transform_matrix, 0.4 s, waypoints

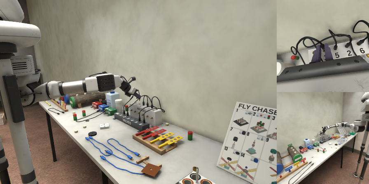R 942 -137 170, 73 -23 -64, -30 -95 0, 13. Base. Camera -138 -900 504, 80 56 -22, 57 -82 -4
matrix: 0.612 -0.304 0.731 0.942 -0.194 -0.953 -0.233 -0.137 0.767 0.001 -0.642 0.170; gripper: 0.013
base: 0.000 0.000 0.000

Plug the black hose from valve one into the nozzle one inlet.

matrix: 0.612 -0.305 0.730 0.945 -0.195 -0.952 -0.234 -0.138 0.767 0.000 -0.642 0.165; gripper: 0.000
